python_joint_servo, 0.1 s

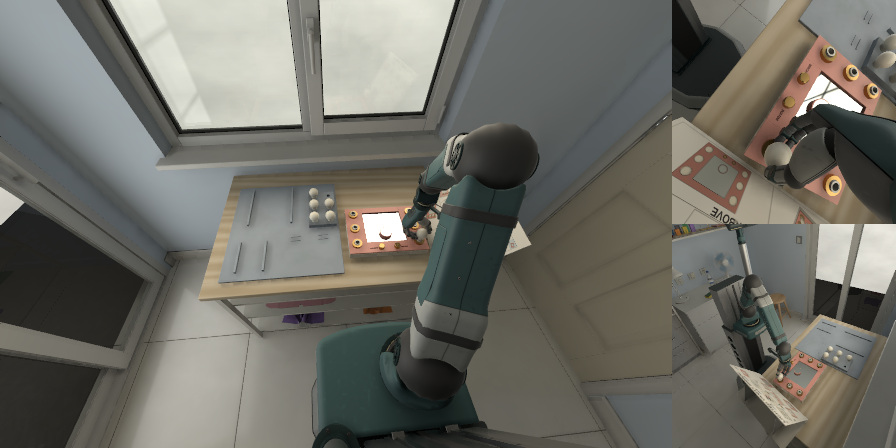R joints 20 33 108 39 -100, 476 -192 846, -11 -59 -80, 14 79 -60, 33, tips 16 23 124, 24 70 125, 6 72 126. Torso joints 583. Base. Head -5 52. Camera 15 167 1528, 61 -6 -79, -9 -100 0
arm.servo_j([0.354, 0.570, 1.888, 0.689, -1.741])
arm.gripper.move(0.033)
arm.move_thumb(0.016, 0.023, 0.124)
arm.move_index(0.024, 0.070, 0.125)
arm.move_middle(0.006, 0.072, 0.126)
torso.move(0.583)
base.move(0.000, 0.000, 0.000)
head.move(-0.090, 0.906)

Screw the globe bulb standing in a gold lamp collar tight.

arm.servo_j([0.374, 0.603, 1.826, 0.709, -1.259])
arm.gripper.move(0.018)
arm.move_thumb(0.017, 0.041, 0.120)
arm.move_index(0.023, 0.061, 0.123)
arm.move_middle(0.006, 0.061, 0.123)
